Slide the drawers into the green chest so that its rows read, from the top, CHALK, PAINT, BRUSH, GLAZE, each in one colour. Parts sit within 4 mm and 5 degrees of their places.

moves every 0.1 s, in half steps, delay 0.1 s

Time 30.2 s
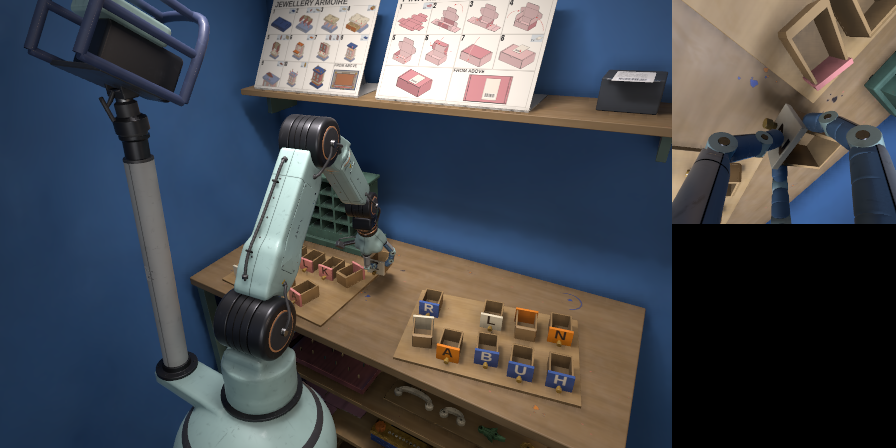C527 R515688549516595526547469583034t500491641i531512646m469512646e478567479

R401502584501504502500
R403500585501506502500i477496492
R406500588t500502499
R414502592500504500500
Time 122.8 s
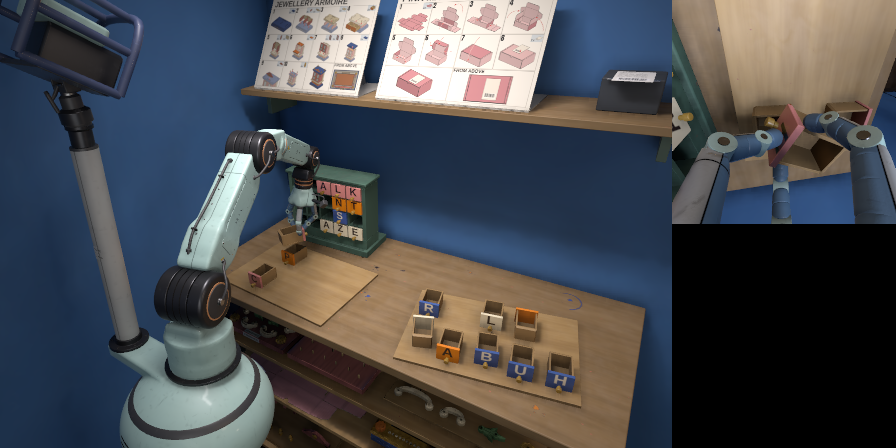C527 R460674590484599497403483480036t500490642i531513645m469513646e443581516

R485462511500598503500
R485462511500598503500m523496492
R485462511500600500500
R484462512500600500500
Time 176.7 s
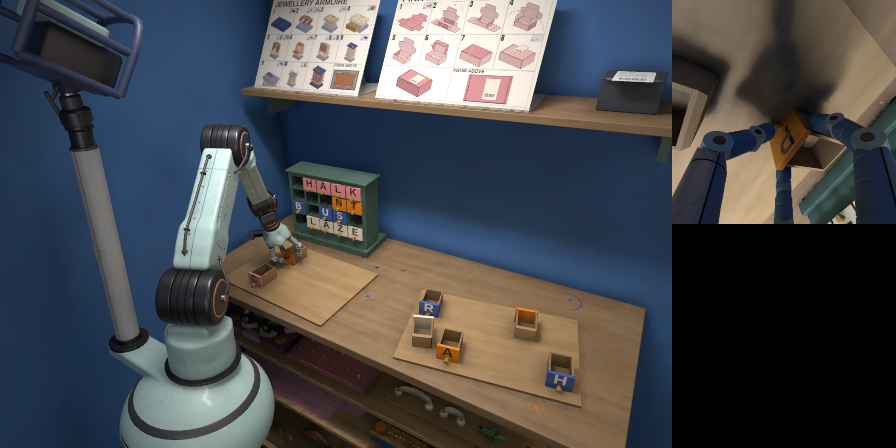C527 R446703589519595524559470575046t500485647i534519647m467519647e428579518

Rt500503496i485491496m515492496
Rt500509493i478488492m522488492
Ri478489492
hold
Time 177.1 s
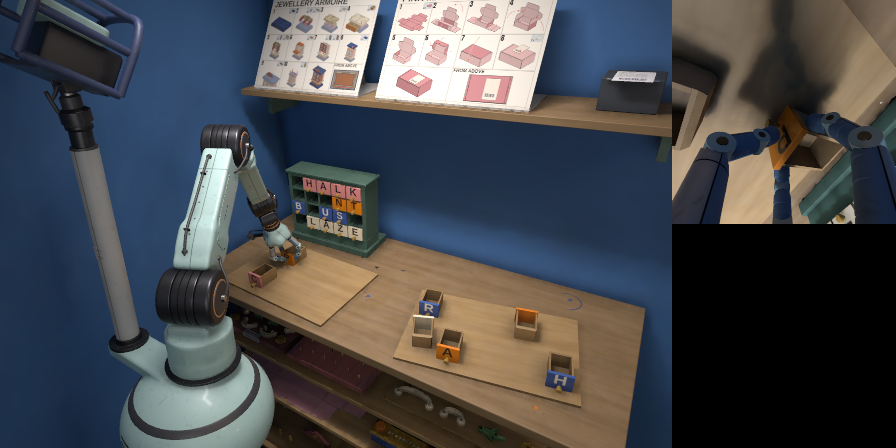C527 R446703589519595524559470575036t500490642i531513646m469513646e428579518

Rt500504498m521494493
hold
Ri479494493
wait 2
R500484500
R498462501
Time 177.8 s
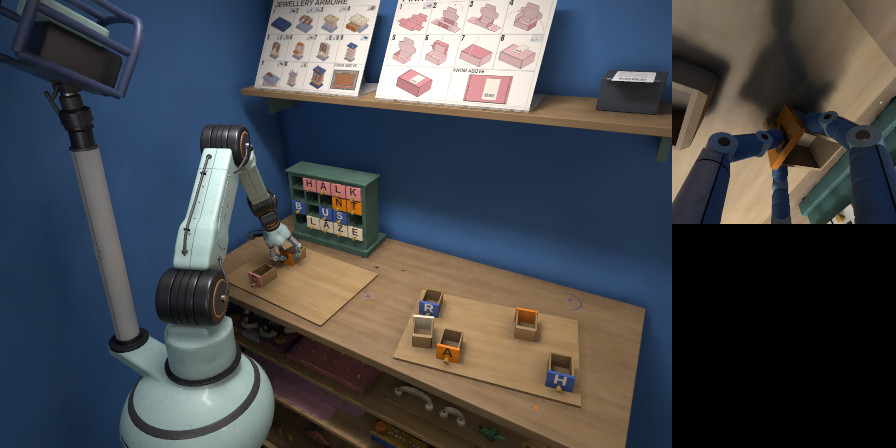C527 R446702589519595523559470575035t500490642i531512646m469512646e428578518

R496432508
R493408517
R487398534500498500500t500503498i478494493
R480400551500496500500m522495493
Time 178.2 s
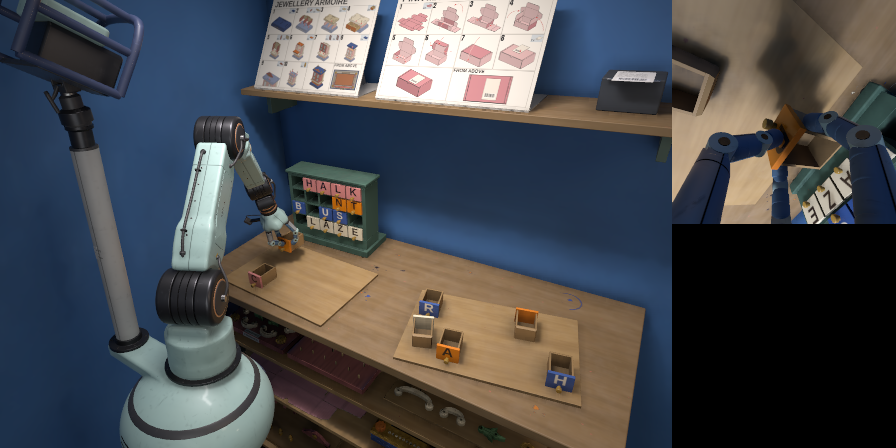C527 R444684593519595524559469575035t500490642i531512646m469512646e426570511

R477404566500494500500
R481412576
R498432578499496498500i478495492
R514456574
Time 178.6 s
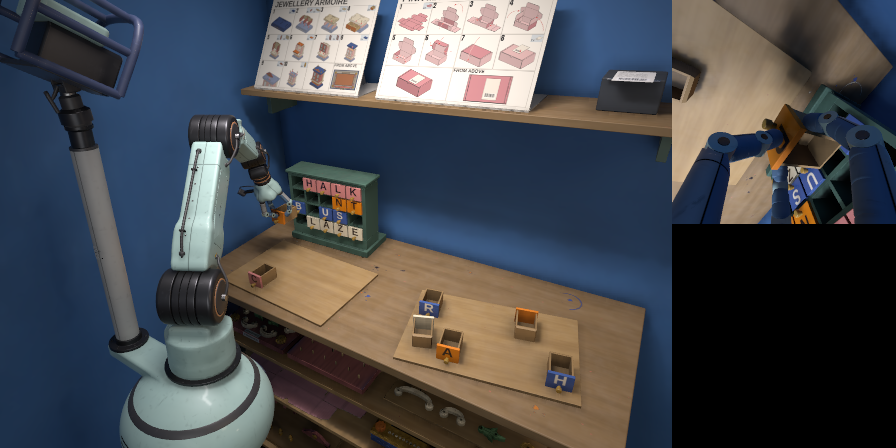C527 R441666609519595524556470577035t500490642i531512646m469512646e424573514

R520478555502498499500
R519492536
R510498517
R504500505
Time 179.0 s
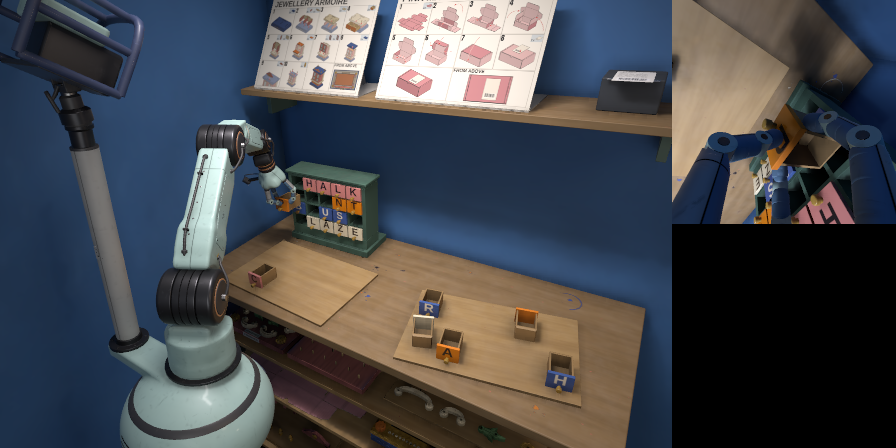C527 R444663617519595524555470578035t500490642i531512646m469512646e425579519

hold
hold
R507500510503500498500
R513500518508500497500
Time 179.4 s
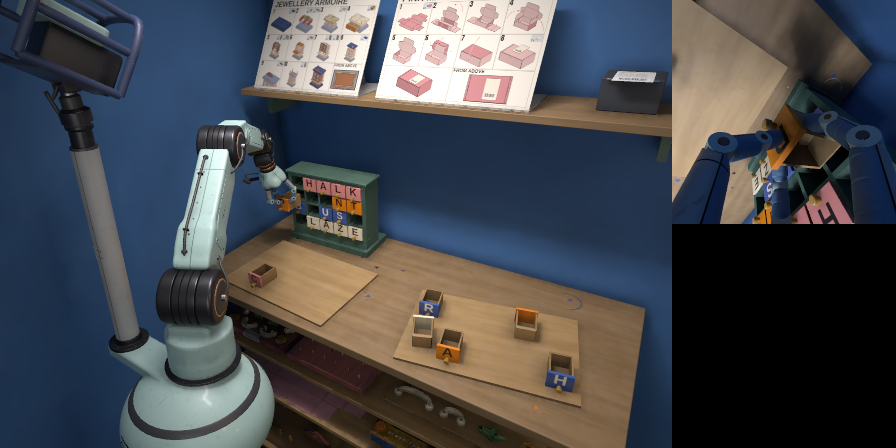C527 R445663618519595525555468577035t500490642i531512646m469512646e425579519

R519500526
R521500529
R521502529
R517502527
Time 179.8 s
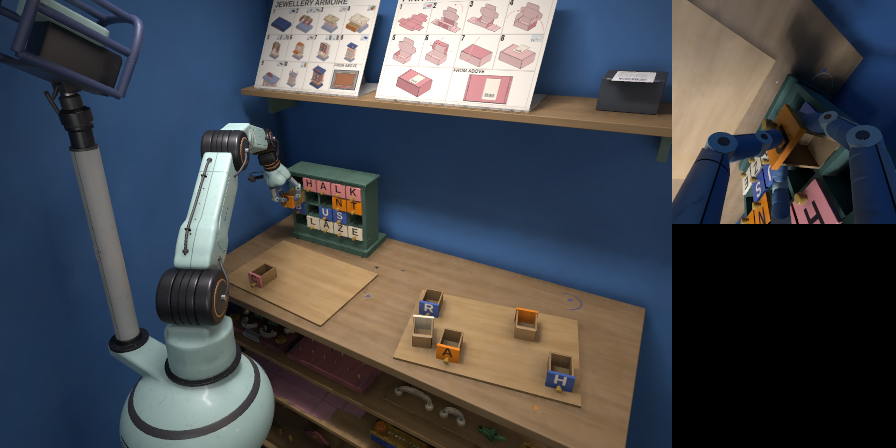C527 R449663624520594527555466577035t500490642i531512646m469512646e427585523

R509500516t500503499m522496493
hold
R500498500502500499500
Ri477496492
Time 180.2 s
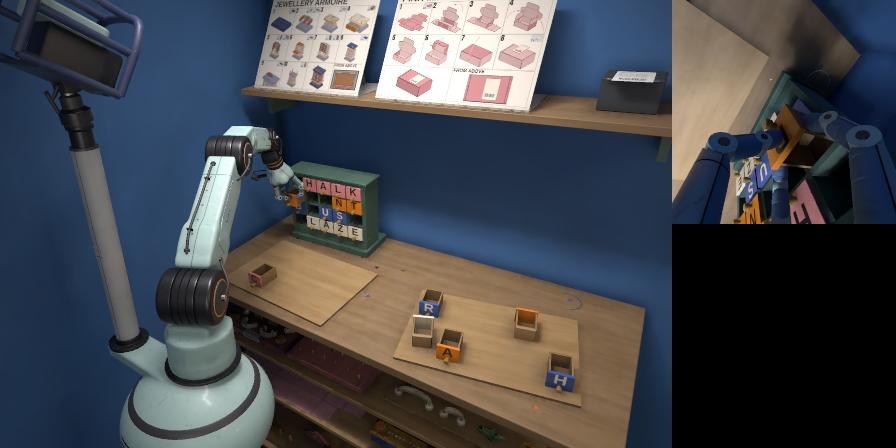C527 R451663626520594528554466577035t500490642i531512646m469513646e428587524

R500500500t500502499i484495495m516495495
Rt500501500i494499499m506499499
Rt500499500i501500500m499501500
Rt500497500i503502500m497502500
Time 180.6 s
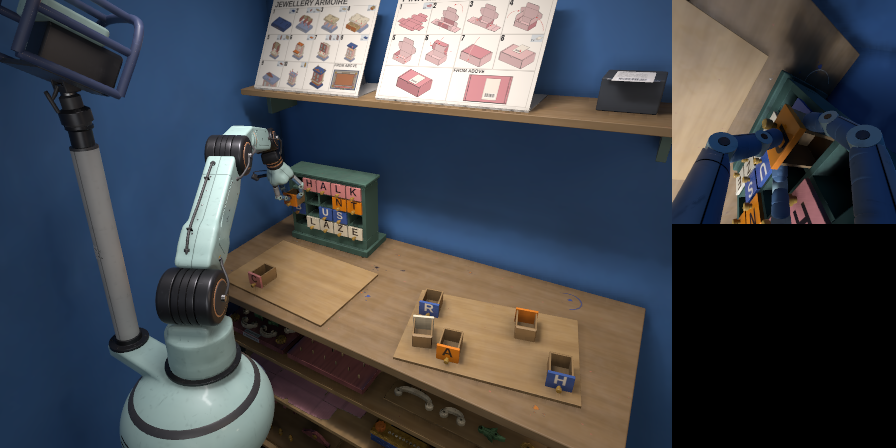C527 R451663626520594528554465576037t500490642i532513646m468513646e428587524

Rt500495500i504503500m496503500
Rt500472503i513511500m487511500
Rt500472504i510511501m489511501
Rt500476503i505507500m495507500
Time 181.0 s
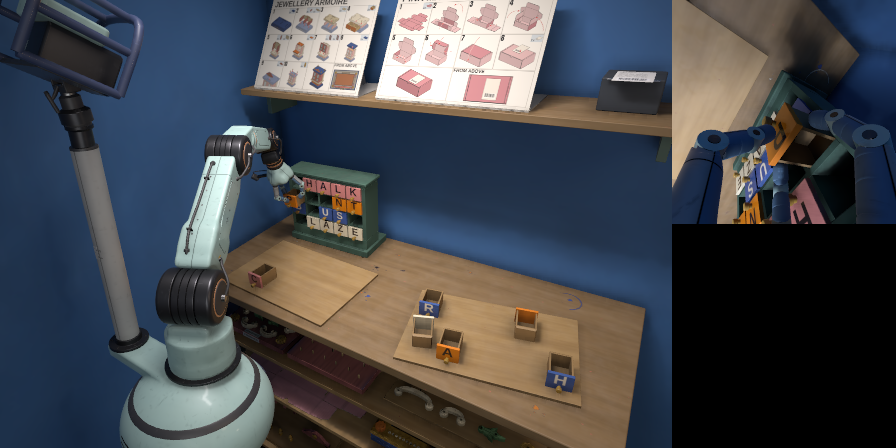C527 R451663626520594528554465576068t500468645i542521647m458521646e428587524

Ri497501500m503501500
Ri495498500m506499500
R499500498t500498500
R493500490
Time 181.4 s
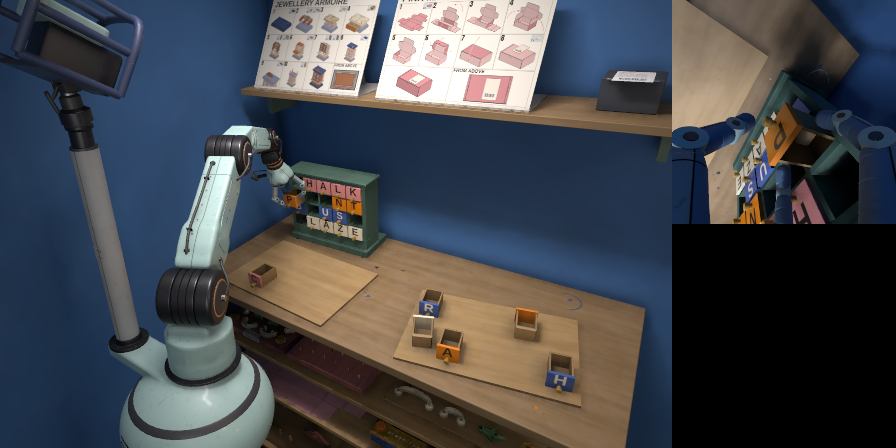C527 R451663626520594528554465576072t500458646i539522647m462522647e428587524

R485500479i499500500
R480498470
R480500465
R492506461
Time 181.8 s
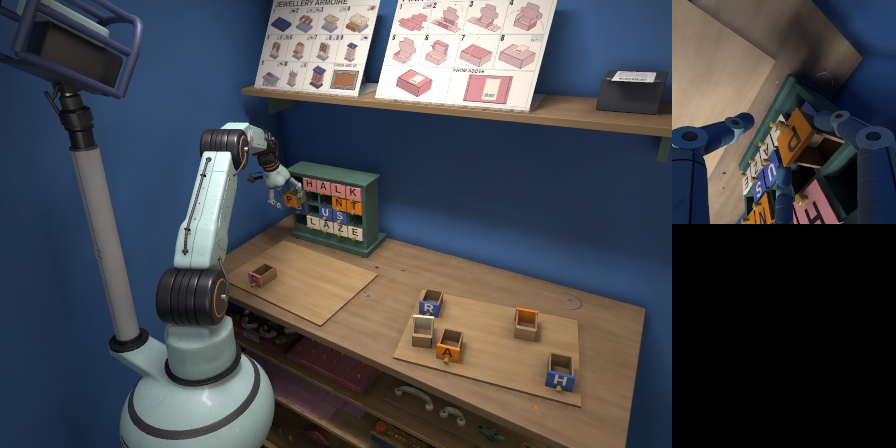C527 R447663620521594528554465576071t500457646i538522647m462522647e426580520

R507512463502502499500
R526514468503504498500
R536514479503504498500
R533504501
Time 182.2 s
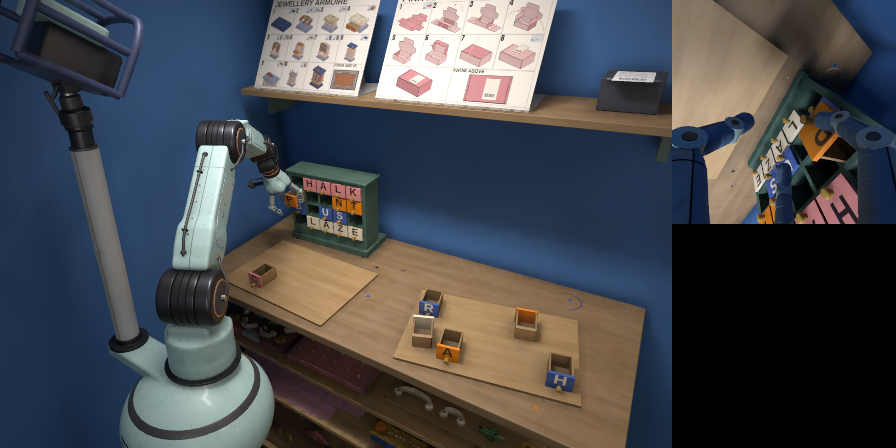C527 R451666613522593530555463574071t500457646i538522647m463522647e428575515

R528494524500502500500
R523496535
R521500536
R518502531
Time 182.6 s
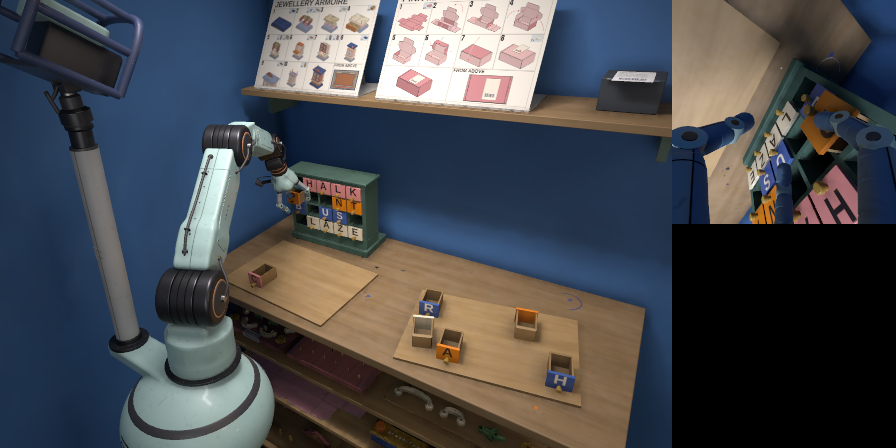C527 R457665620522593530556463574071t500457646i538522647m463522647e430581520

R514502527
R512502521
R509502513
R505500506
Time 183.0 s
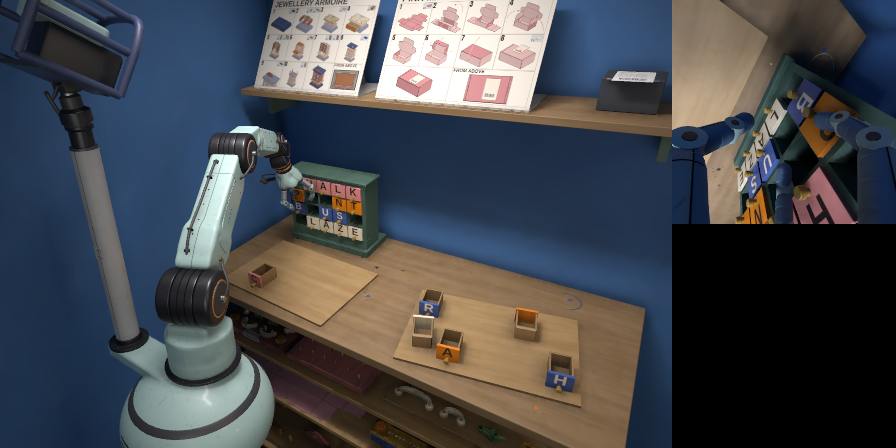C527 R459665624522593530556463574070t500457646i538520647m463522647e431586523

R502500503
Ri500503500
Ri500504500
R499502498
R491502487i500505500
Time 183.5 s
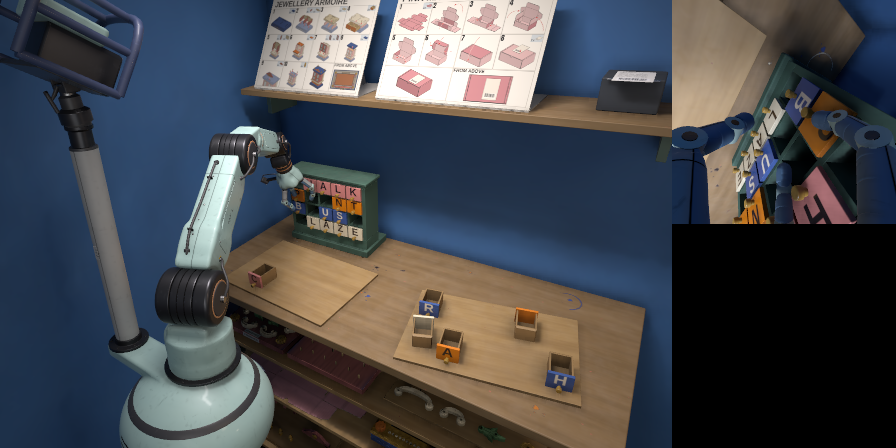C527 R459665624522593530556463574070t500457646i538520647m463522647e431586523

R480502470i500505500
R463506443i500501500
R450512418498500501500i500499500
R442520404497500502500
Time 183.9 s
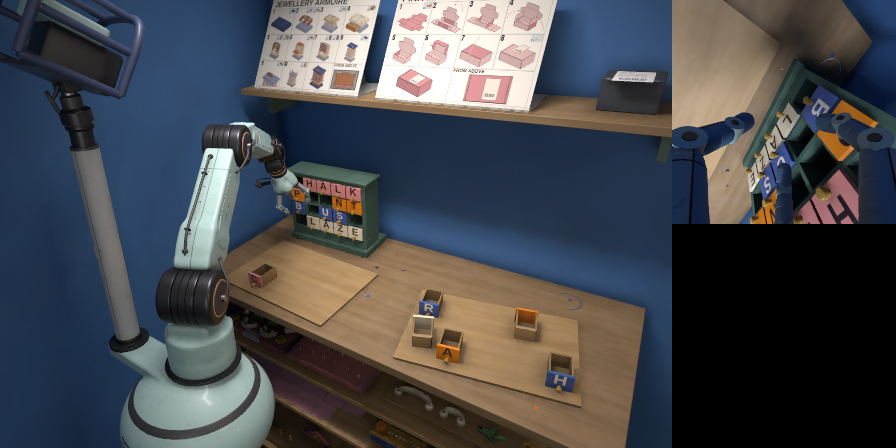C527 R452667613522593530556463574071t500457646i537523647m463522647e428575515

R440528397497502502500
R442532399497502502500i500499500
R442534399495502504500
R442536399
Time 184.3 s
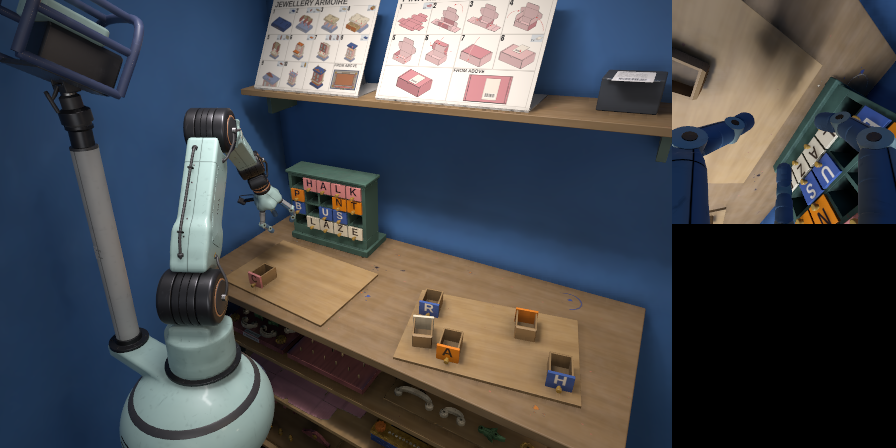C527 R439674591521593528557464574071t500457646i538522647m463522647e423563504

R444538400495502504500
R443540401
R444540402495500504500
R450542410495500504500
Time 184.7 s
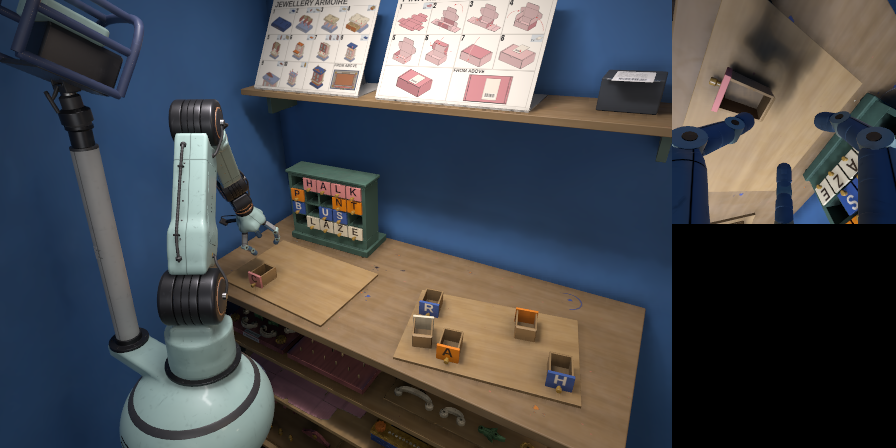C527 R427682569520594526558467574071t500457646i538522647m463522647e419558496

R458544425
R473540453497502502500
R488530479
R497520492
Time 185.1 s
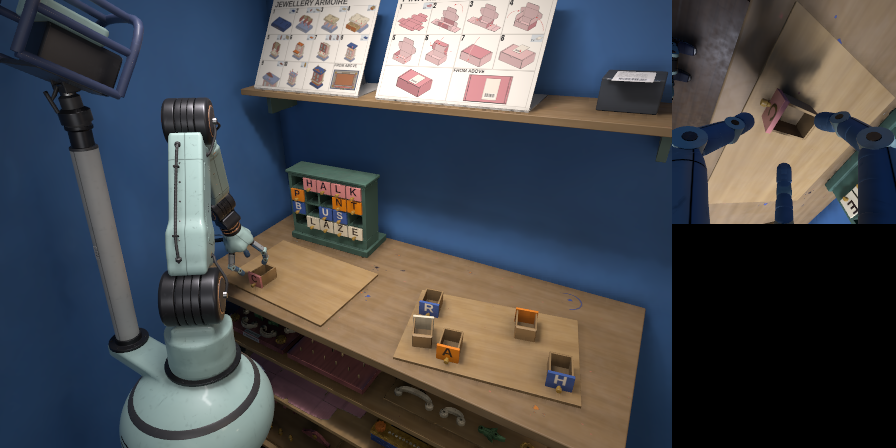C527 R421690558519595525559469574071t500457646i538522647m463522647e416558497

hold
hold
hold
R501518504
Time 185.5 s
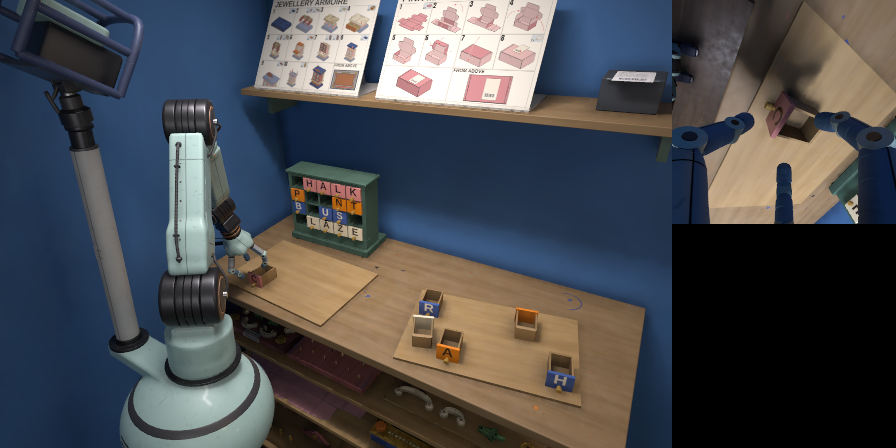C527 R421691558519595524559469574071t500457646i538522647m463522647e416558497

R501536504499498498500
R501548502
R500546500
R500536500
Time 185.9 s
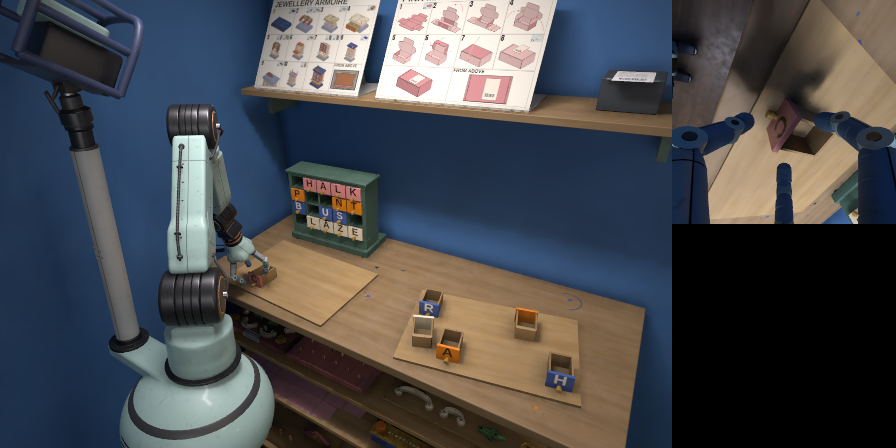C527 R421700559520595524558469575071t500457646i538522647m463522647e416563505

R500524500
R500512500
R500504500
hold
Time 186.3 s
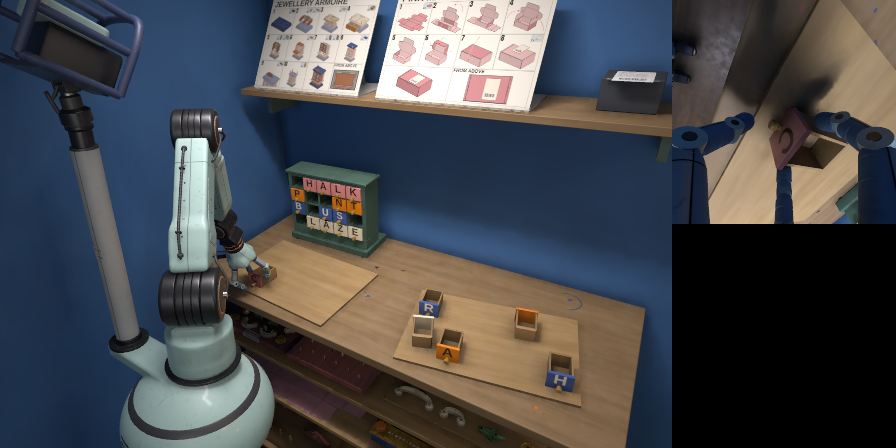C527 R421703559520595524558469575071t500457646i538522647m463522647e415566507

Rt500505500i495497500m505497500
Rt500511500i490494500m510494500
Rt500511500i490494500m510494500
Rt500511500i490494500m511494500
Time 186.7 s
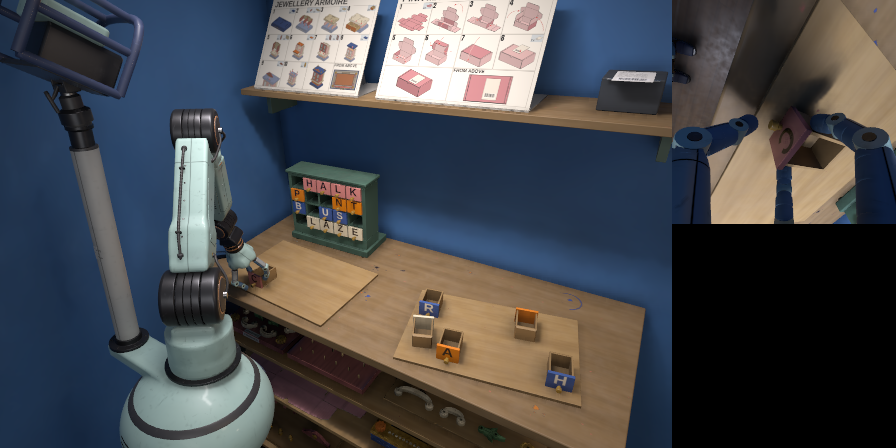C527 R421703559520595524558469575056t500466646i532518647m468518647e415566507

Rt500511501i501501500m500501500
R499502498498500501500t500511500
R499502498t500512500
Rt500513500
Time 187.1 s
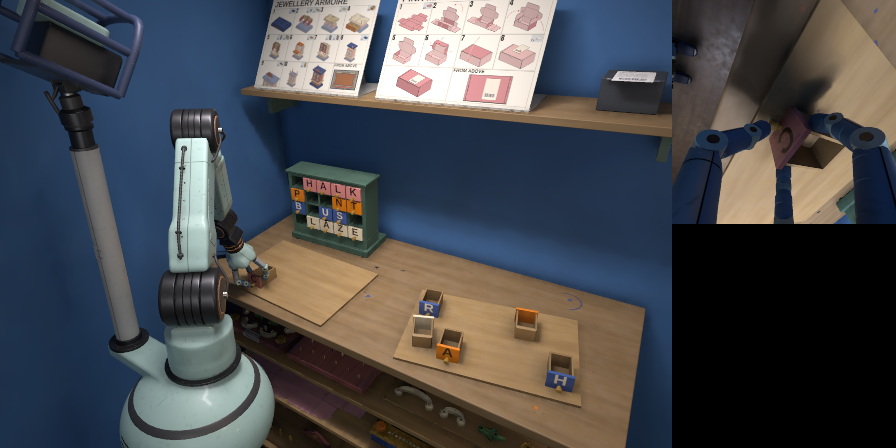C527 R421703558519595524559469575049t500479647i534519647m467519647e416566507

Rt500507500i498499499m502499499
Rt500500498i492496498m508495498
Rt500503495i485492495m515491495
Rt500509493i478488492m522488492
